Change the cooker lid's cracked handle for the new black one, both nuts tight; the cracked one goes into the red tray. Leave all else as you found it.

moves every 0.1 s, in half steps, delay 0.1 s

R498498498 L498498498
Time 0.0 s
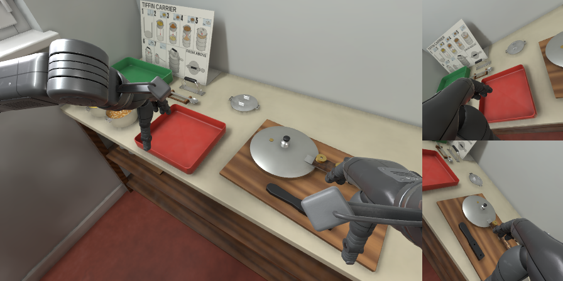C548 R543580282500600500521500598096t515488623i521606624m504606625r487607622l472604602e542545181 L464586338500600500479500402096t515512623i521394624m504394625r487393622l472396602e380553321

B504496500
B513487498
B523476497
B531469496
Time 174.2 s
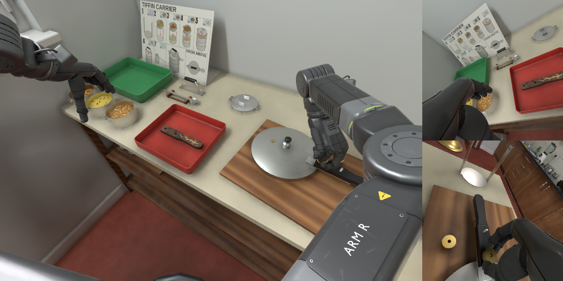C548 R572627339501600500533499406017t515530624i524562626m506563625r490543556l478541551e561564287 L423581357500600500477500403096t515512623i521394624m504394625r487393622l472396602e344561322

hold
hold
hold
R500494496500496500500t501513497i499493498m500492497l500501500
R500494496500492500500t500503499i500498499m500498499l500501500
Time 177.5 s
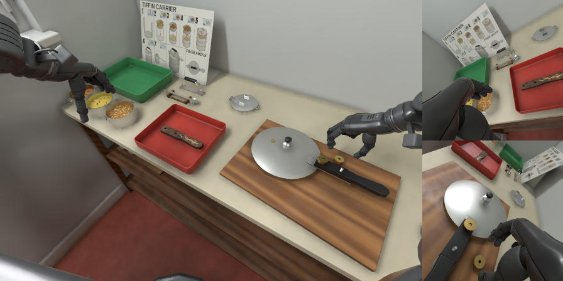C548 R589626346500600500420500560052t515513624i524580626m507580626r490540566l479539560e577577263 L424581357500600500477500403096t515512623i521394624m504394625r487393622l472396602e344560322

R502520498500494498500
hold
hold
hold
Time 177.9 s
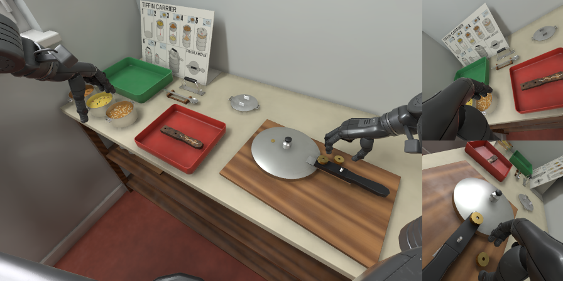C548 R589630346501600500416500555052t515513624i524580626m507580626r490540566l479539560e575580268 L424581357500600500477500403096t515512623i521394624m504394625r487393622l472396602e344560322

hold
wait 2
R496498498
hold
hold
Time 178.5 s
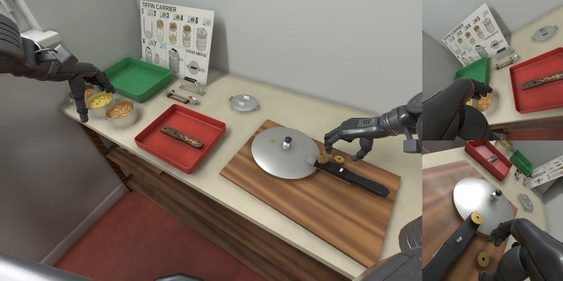C548 R589630346501600500416501555052t515513624i524580626m507580626r490540566l479539560e575580268 L423581357500600500477500403096t515512623i521394624m504394625r487393622l472396602e344560322

hold
R500506498t500505500i500495500m500494500
R502516496500502500500t500511500i500489500m500489500
R502524496t500512500i500488500m500487500
R500526496t500511500i500488500
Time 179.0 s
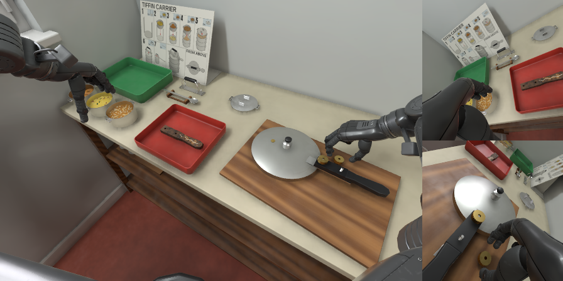C548 R589633346501600500417501556038t515520625i524573626m507573626r490540566l479539560e575581268 L423581357500600500477500403096t515512623i521394624m504394625r487393622l472396602e344560322

R498522498t500503500i500493500m500494500
R498512500t500503500
Ri499497499m500497499
R498500498t501509498i499495499m500495498r500500498l500500499
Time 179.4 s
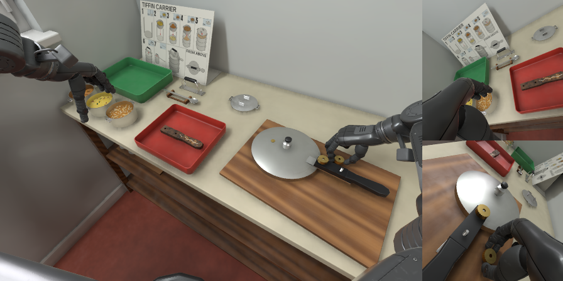C548 R590637346501600500417501556023t515527625i524564626m507565626r490540566l479539560e575583268 L424581357500600500477500403096t515512623i521394624m504394625r487393622l472396602e344560322

Rt501515496i499492498m499492497r500500497l500500497
Rl501500497
Rt501512497i499493498r500500497
Rt501510497i499494498m500495498r500500497l501501497
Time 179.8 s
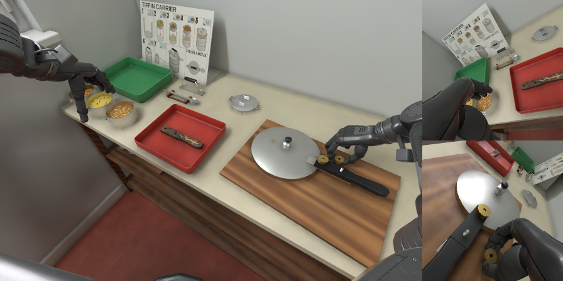C548 R590637346501600500417501556018t515529624i524562625m506563625r490540563l479539557e575583268 L423581357500600500477500403096t515512623i521394624m504394625r487393622l472396602e344560322

Rt501508498i499496499m500496499
R498494498t501506499i499497499m500497499r500500497l500500498
R498484498t501505499m500498499l500501498
R498470498t501504499i500498499m500498499r500501498
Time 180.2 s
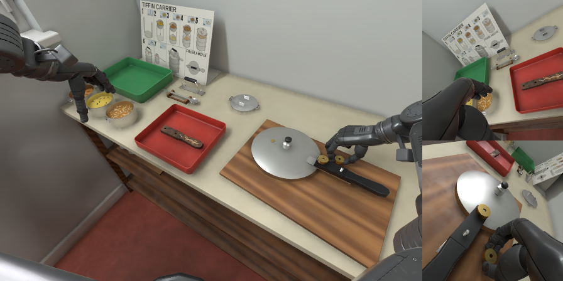C548 R590637346501600500417501556019t515528624i524562625m506563625r490540560l479539554e575583268 L423581357500600500477500403096t515512623i521394624m504394625r487393622l472396602e344560322

R498444498t500503500i500498500m500499500r499501500l500501500
R498420496t500503499l500500502e501464494
R490408483t500505499m500498500r500500501e510460477
R480414466t500504499r500500501e517466452
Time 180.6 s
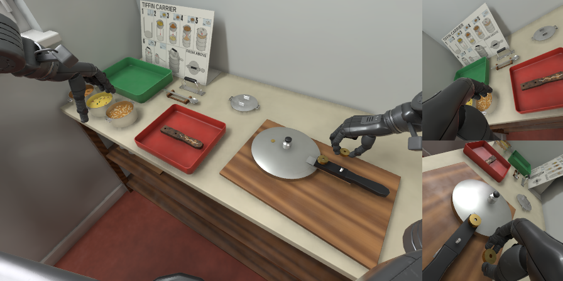C548 R590625345501600500417501556020t515528624i524563626m506564626r490541560l479540554e576579267 L424581357500600500477500403096t515512623i521394624m504394625r487393622l472396602e344560322

R470440445t500503499r500500501e525482425
R465468431m500499499r500500501l500500501e528496415
R470490441t501502499i500499499r500500502e519504428
R478496460t501502500l501499502
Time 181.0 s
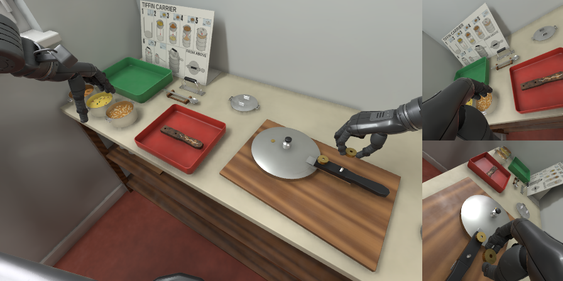C548 R584615334501600500417501556020t514527624i524562626m506563626r490541561l478540555e580574254 L423581357500600500477500403096t515512623i521394624m504394625r487393622l472396602e344561322

R486496481t501503500
Rt501508499i499496499m500497499l501500500
Rt501512497i499494498m500495498r500501498l500501498
Ri499494499r500500497
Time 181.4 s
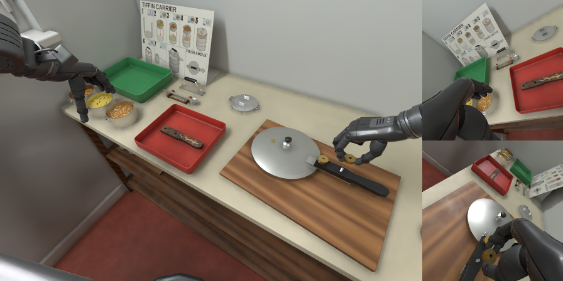C548 R582615331501600500417501556020t515528624i524562625m506563625r490541562l479540557e582575247 L424581357500600500477500403096t515512623i521394624m504394625r487393622l472396602e344561322

Rt500508498i499495499m500496499r500500497l500500498
R498502498t500505499i499496499m500497499r500500497l500501498
R498510498t500504499r500501498
R498520500t501503499i499497499m500498499r500501500
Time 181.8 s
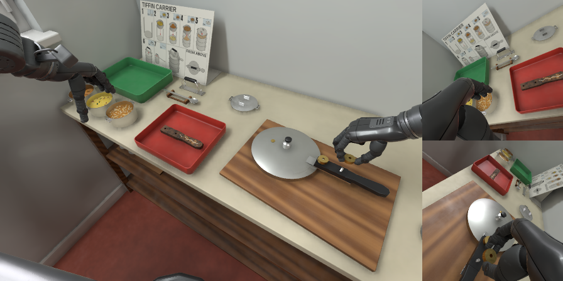C548 R582616331501600500417501556019t514528624i524562625m506563625r490541559l478541554e582575247 L424581357500600500477500403096t515512623i521394624m504394625r487393622l472396602e344561322

R498530500i500498500l501499501
R498532498t501503500i500499500m500499500r500499502l501499502
R498524496t501505499i500498499r500499502
R498514498i499497499
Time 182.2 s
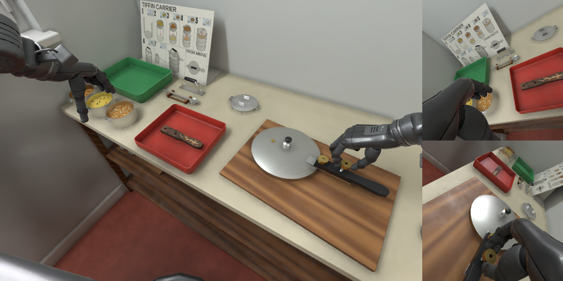C548 R582622331501600500417501556020t515527624i524562626m506563625r490541560l479540555e582577247 L424581357500600500477500403096t515512623i521394624m504394625r487393622l472396602e344561322

R498508498t500504499i499498499
R498506498t500503500
R498504498r500500501
R498502498t501504499
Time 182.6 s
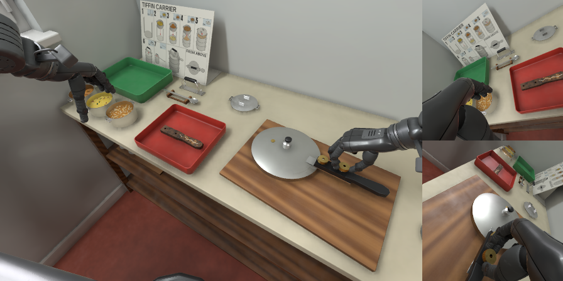C548 R582624331501600500417501556020t514527625i523562625m506564626r490541561l479540555e582578247 L424581357500600500477500403096t515512623i521394624m504394625r487393622l472396602e344561322

Ri500498500
Rt500503499l500499501
hold
hold
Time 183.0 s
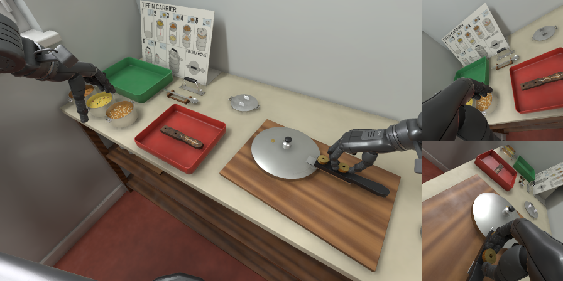C548 R582625331501600500417501556020t515528624i524563626m506564626r490541562l479540556e582578247 L424581357500600500477500403096t515512623i521394624m504394625r487393622l472396602e344561322

R500500500t501508499i499496499m500496499r500500501l500500501
R500502500t502515496i499492497m500493497r500500499l500501499
R498502498500504500500t502522493i498489496m500489496r500500497l500501498
R498500498500516500500i498488496
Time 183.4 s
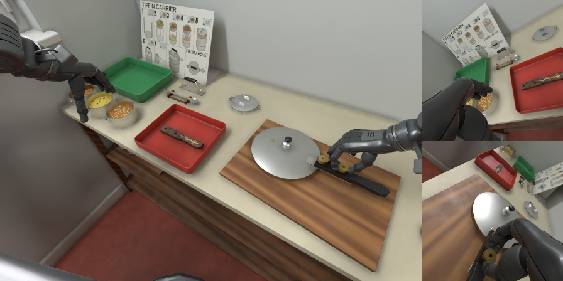C548 R582626331501600500417501556018t515529624i524562625m506563625r490541562l479540556e582578247 L423581357500600500477500403096t515512623i521394624m504394625r487393622l472396602e344561322

R498500498500552500500t502521493r500500497l501501498
R498500498500586500500r499501497l501501498
R500498498502598500500l500501498
R500500498502596500500
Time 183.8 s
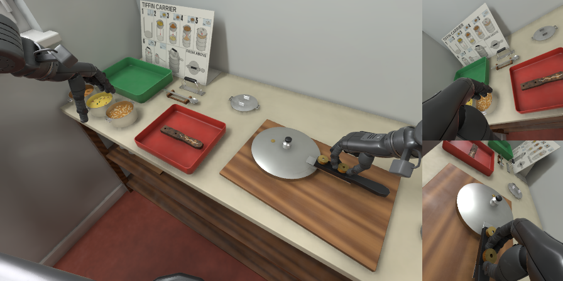C548 R582626331501600499446501584017t514530624i524561625m506563625r490541558l479541553e583578239 L423581357500600500477500403096t515512623i521394624m504394625r487393622l472396602e344561322

R498500498502592500500
R498500498502590500500r500501499l500500499
R498500498500590500500
R498500498500590500500
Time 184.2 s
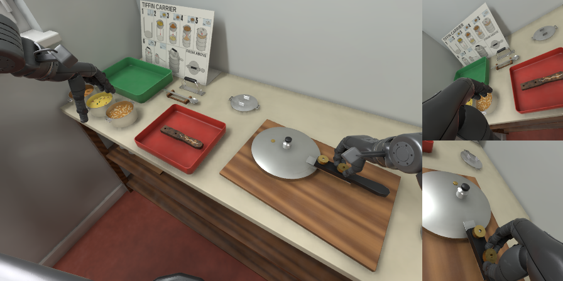C548 R582626331500600500508500600017t513530624i524561625m506563626r490542557l478542552e583578229 L423581357500600500477500403096t515512623i521394624m504394625r487393622l472396602e344561322

R498500498500590500500e503490526
R498500498500598500500
R500498498500606500500
R500500498500610500500t505521493m499489495
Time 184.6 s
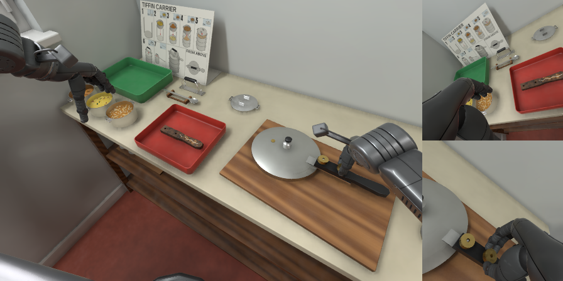C548 R582626331500600500567500574017t513530624i524561625m506563626r490543556l478542551e583577233 L423581357500600500477500403096t515512623i521394624m504394625r487393622l472396602e344561322

R498500496498612500500e489490596
R498500496498612500500
R498498498498610500500
R498500498498612500500e470494600
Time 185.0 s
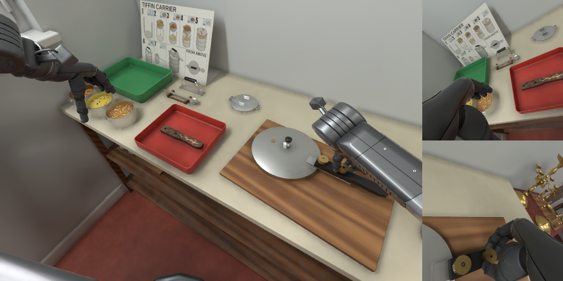C548 R582626331500600501600500507017t515530624i524562625m506562625r490543556l478542551e581576250 L423581357500600500477500403096t515512623i521394624m504394625r487393622l472396602e344561322

R498500496498610500500e465476592
R498500496498612500500e460454582
R498500496498612500500e455446577
R498500498500612500500e453452571
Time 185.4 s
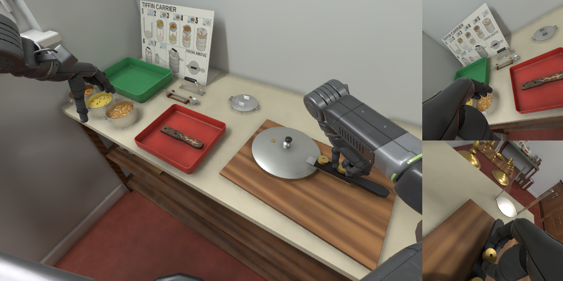C548 R582626331500600500576500435017t515530624i524562625m506562625r490543556l478542551e575571268 L423581357500600500477500403096t515512623i521394624m504394625r487393622l472396602e344561322

R498500498500608500500e456470563
R498498498500580502500
R498498500500538502500
hold
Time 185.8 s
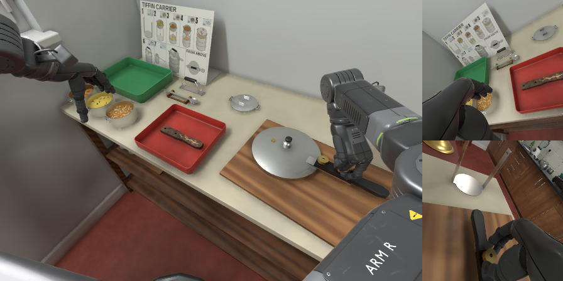C548 R582626331500600499523499403017t515530624i524562625m506562625r490543556l478542551e567564280 L423581357500600500477500403096t515512623i521394624m504394625r487393622l472396602e344561322

R498498498502500500500
hold
Rt502521493i498488496m500491497
Rt501514496i499492498m500494498
R498500500500496500500t500503499i500498499m500498499
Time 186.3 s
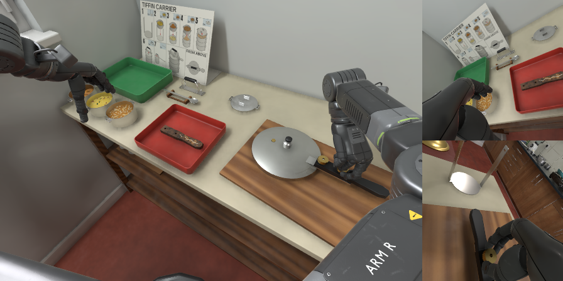C548 R582626331500600500521500402017t515530624i524562625m506562625r490543556l478542551e567565280 L423581357500600500477500403096t515512623i521394624m504394625r487393622l472396602e344561322

R498500498500492500500t500499500i500501500m500500499
R498500498500490500500t500498500i499501500m500501500
R500498498500478500500t500498500i499502500m500502500
R500494500500440500500t500498500i500502500m500502500e512482475
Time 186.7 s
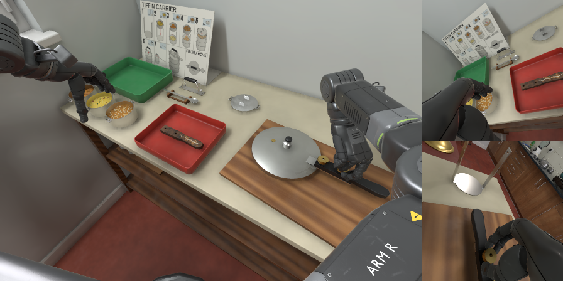C548 R582626331500600500527500404021t515528624i524564626m506564625r490543556l478542551e567565280 L423581357500600500477500403096t515512623i521394624m504394625r487393622l472396602e344561322

R500490498500406500500t500494500i500508500m500507500r500499502l500500501
R498486498500388500500m500508500r500499504l501499504e530472441
R498490496500384500500t500496500l500499503e533482428
R498492498500384500500m501502500r500499506l501498505e534490420
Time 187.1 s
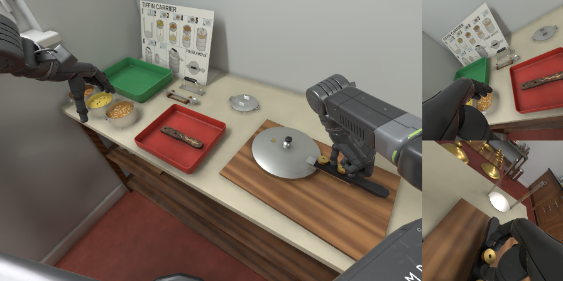C548 R582624331500600500580500440034t515522624i524571626m506571625r490541559l478541554e571561272 L423581357500600500477500403096t515512623i521394624m504394625r487393622l472396602e344561322

R498498498500386500500r500499505l500500503e539514410
R498498498500386500500r500499505
R500498498502384500500r500500502l500500502
R500498498502384500500r500500502
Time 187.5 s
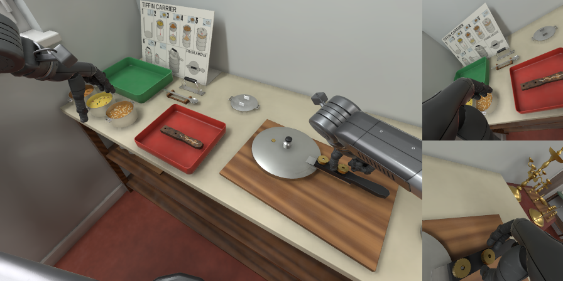C548 R582624331500600499599500517036t515521624i524572626m507572625r490540565l478540557e579562254 L423581357500600500477500403096t515512623i521394624m504394625r487393622l472396602e344561322

R500496498500386500500r500500501
R500496498500390500500
R500498498502398500500
R500498498502406502500l501499501
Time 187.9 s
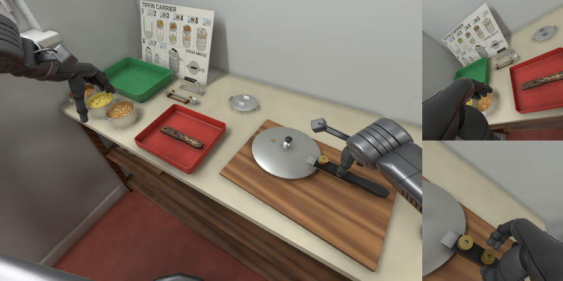C548 R582624331501600499558500582036t515521624i524572626m507572625r490540566l478540559e583571234 L423581357500600500477500403096t515512623i521394624m504394625r487393622l472396602e344561322

R500496500500412502500
R502496500500414502500
R502496500502414500500
R500498498502414500500
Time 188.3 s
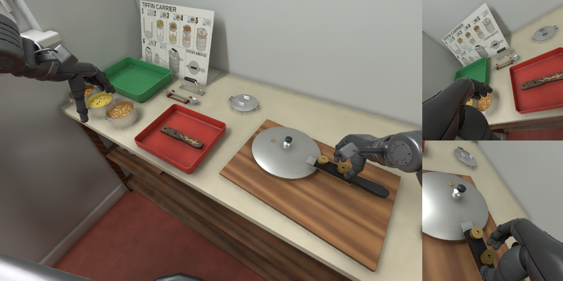C548 R582624331500600499499501600036t515521624i524572626m507572625r490540566l479539560e583574229 L424581357500600500477500403096t515512623i521394624m504394625r487393622l472396602e344561322

R498496500500412500500
R500496498500406500500e498498562
R498498500500398500500
R498502498500390500500
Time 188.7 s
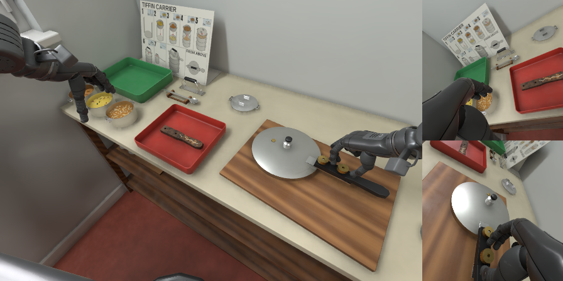C548 R582624330501600500440501580036t515521624i524572626m507572625r490540566l479539560e583573236 L424581357500600500477500403096t515512623i521394624m504394625r487393622l472396602e344561322

R496502500500384500500
R496504498500384500500
R496504498500396500500
R498500498498436500500
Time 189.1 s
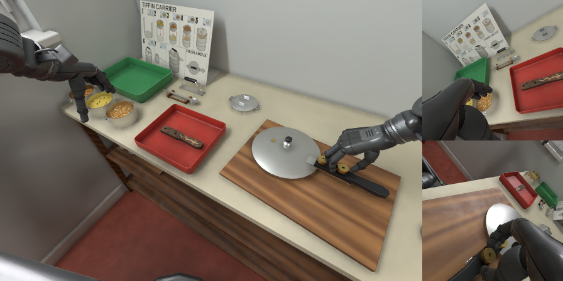C548 R582625331500600501401500514036t515521624i524572626m507572625r490540566l479539560e579574257 L424581357500600500477500403096t515512623i521394624m504394625r487393622l472396602e344561322

hold
R500498496498496498500
hold
R498498498t500501500i500497499m500499500
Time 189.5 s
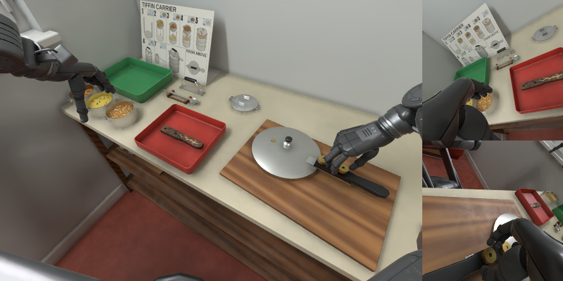C548 R582626331500600500400500495036t515521624i524572626m507572625r490540566l479539560e576574266 L423581357500600500477500403096t515512623i521394624m504394625r487393622l472396602e344561322

R498498498500504498500t500505500i500494499m500495500
R498498498500506498500i500494500
R498496496500510500500t500504500m500495500
R498498496500510500500t500504500i500496500m500495500
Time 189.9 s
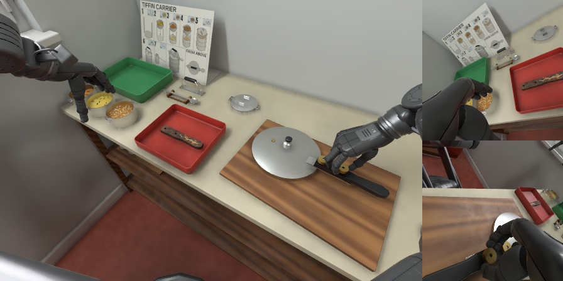C548 R582626331500600500400500498027t515526624i524567625m507568625r490540566l479539560e576574265 L423581357500600500477500403096t515512623i521394624m504394625r487393622l472396602e344561322

R498498496500510500500i500495500m500495500
R498498498500510500500t500504500i500495500m500495500
R498496498500510500500t500499500i500495500m499500500
R500498498502512500500t500505499i500498499m500497499
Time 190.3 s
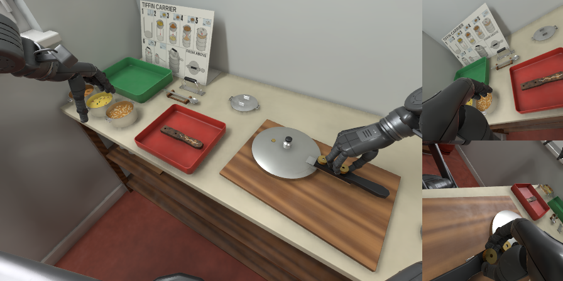C548 R582626330500600500400500505021t515527625i524563626m507564626r490540566l479539560e577574263 L423581357500600500477500403096t515512623i521394624m504394625r487393622l472396602e344561322

R500498498502538500500t501514496i499495498m499493497r500500497l500501498e514494458
R500498498500578498500t502519494i498493497m500491496l501500497
R500496498500604500500t502515496m500492497r500500497l501500497
R500496498502614500500t502516495i498492497m500491496r500500497l501500497
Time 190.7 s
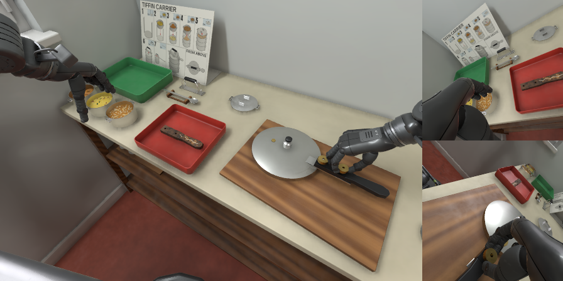C548 R582626330501600499409501541018t515530624i524562625m506564625r490540564l479539557e580574255 L423581357500600500477500403096t515512623i521394624m504394625r487393622l472396602e344561322

R500496498502608500500t502518495i499491497m499490496r500500497
R498496498502602500500t502519494i499490497m499489496r500500497l500500498
R498496500502596500500r500500497l500500498
R498496500502592500500m500489495l500500498
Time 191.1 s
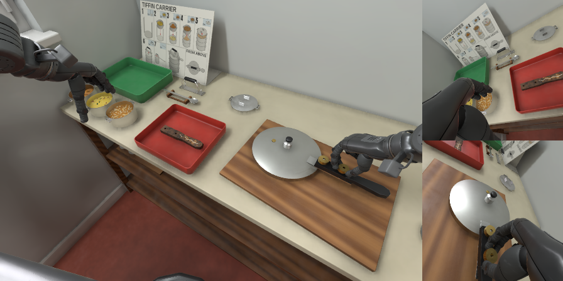C548 R582626330500600499459501591017t515530624i524562625m506564625r490540561l479539555e583576235 L423581357500600500478500403096t515512623i521394624m504394625r487393622l472396602e344561322

R498496498502588500500r500501497l500501498
R498496498502586500500e500496484
R498496498502586500500
R498496498500588500500r500501499l500501499
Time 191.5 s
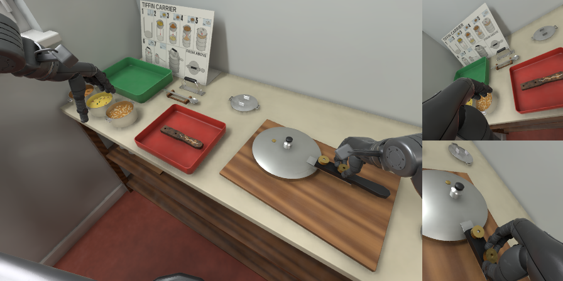C548 R582626330500600500519500598017t515530624i524561625m506564625r490541558l479540552e583576228 L424581357500600500477500403096t515512623i521394624m504394625r487393622l472396602e344561322

R498498500500596500500
R498496502500604498500e501478566
R498496500500610498500r499501499l500501499
R498496500500614500500
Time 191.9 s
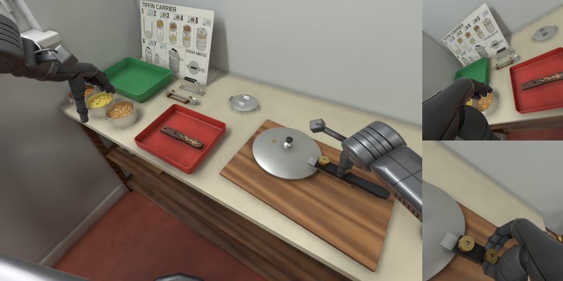C548 R582626330500600500576500564017t515530624i524561625m506563625r490541557l478541552e583574235 L424581357500600500477500403096t515512623i521394624m504394625r487393622l472396602e344561322

R498496500500616500500e481474606
R498496498500614500500
R498496498500614498500e468484604
R496498498498616500500e463484596
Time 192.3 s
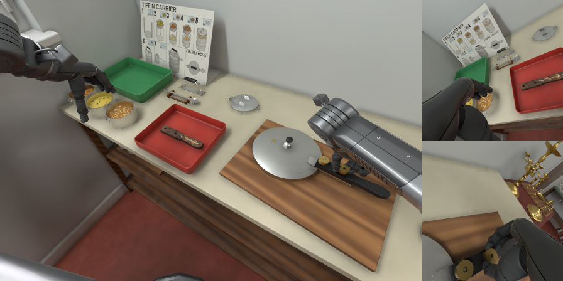C548 R582626330500600501600500490017t515530624i524561625m506564625r490542556l478542551e580569254 L424581357500600500477500403096t515512623i521394624m504394625r487393622l472396602e344561322

R496498498498614500500e457470591
R494498499498614502500e454468581
R496496498500614500500e457484573
R496496500500608500500e460492560
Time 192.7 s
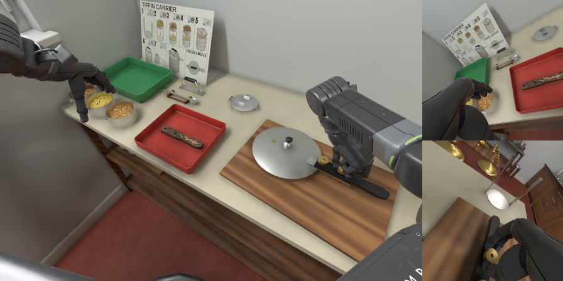C548 R582626330500600500562500422017t514530624i524561625m506564625r490542556l478542551e572565272 L423581357500600500477500403096t515512623i521394624m504394625r487393622l472396602e344561322

R498496500500574500500
hold
R498496498500508500500t503517495i498492497m500490496r500501499
Rt503513496i498494498m500492497
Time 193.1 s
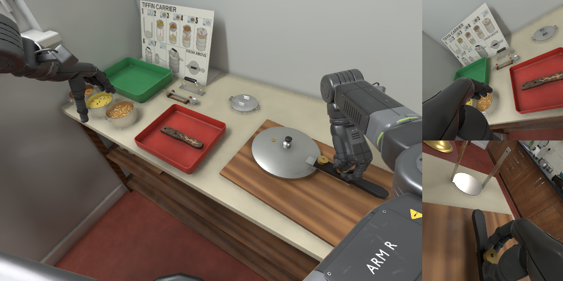C548 R582626330501600500525499403017t515530624i524561625m506564625r490542556l478542551e567564280 L423581357500600500477500403096t515512623i521394624m504394625r487393622l472396602e344560322

hold
R498496498502496500500t501507498i499496499m500495498
R498496498502494500500t499501500i500499500m500499500
R498496500500492500500t499499500i501500500m500501500
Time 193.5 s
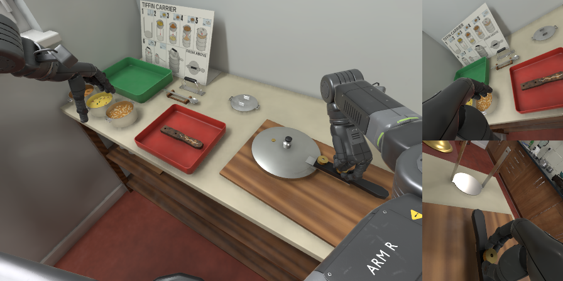C548 R582626330501600500525500403019t515529624i524562625m507564625r490543555l478542551e567564280 L423581357500600500477500403096t515512623i521394624m504394625r487393622l472396602e344560322

R498496500500490500500t499499500i500501500m500502500
R498496498500470500500t500499500i500502500m500502500
R500494498500434500500t500498500m500502500
R500492498500400500500t500494500i500508500m500506500r500498504l500499501e523472453
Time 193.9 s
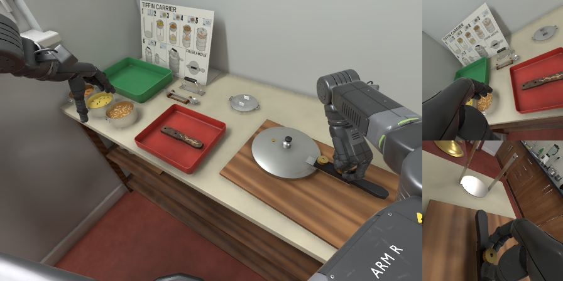C548 R582626331501600500540500408023t515527624i524564626m507566626r490543555l478542551e568563279 L423581357500600500477500403096t515512623i521394624m504394625r487393622l472396602e344560322

R498490498500386500500l501498505e526470439
R498490496500386500500i499506500r500498507l500498504
R498494498500386500500r500499505l501498504
R498498498500384500500r500500504l501499504
